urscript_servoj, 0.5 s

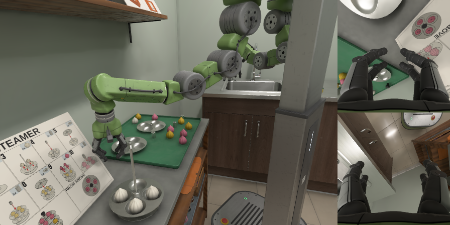R joints 24 -33 93 58 105 165 -9, 410 -341 212, 0 0 -100, 0 100 0, 126, tips 18 -74 147, 18 74 147, -18 74 147, -18 -74 147. L joints 74 25 33 45 145 130 -51, 279 696 115, 18 -7 -98, 39 92 1, 28, tips 18 22 147, 18 -22 146, -18 -23 147, -18 22 147. Torso joints 758. Base. Camera -345 974 490, 70 -63 -33, -69 -73 -5
servoj([0.4157, -0.5680, 1.6199, 1.0123, 1.8295, 2.8781, -0.1566]) # right
rq_move(0) # right
set_thumb([0.018, -0.074, 0.147]) # right
set_index([0.018, 0.074, 0.147]) # right
set_middle([-0.018, 0.074, 0.147]) # right
set_ring([-0.018, -0.074, 0.147]) # right
servoj([1.2845, 0.4278, 0.5765, 0.7866, 2.5297, 2.2637, -0.8903]) # left
rq_move(199) # left
set_thumb([0.018, 0.022, 0.147]) # left
set_index([0.018, -0.022, 0.146]) # left
set_middle([-0.018, -0.023, 0.147]) # left
set_ring([-0.018, 0.022, 0.147]) # left
set_torso([0.758])
set_base([0.000, 0.000, 0.0000])

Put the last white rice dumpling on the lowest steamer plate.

servoj([0.4151, -0.5703, 1.6218, 1.0130, 1.8294, 2.8792, -0.1567]) # right
servoj([1.0278, 0.1914, 0.6331, 1.0737, 2.5205, 2.2785, -0.3709]) # left
rq_move(198) # left
set_thumb([0.018, 0.022, 0.146]) # left
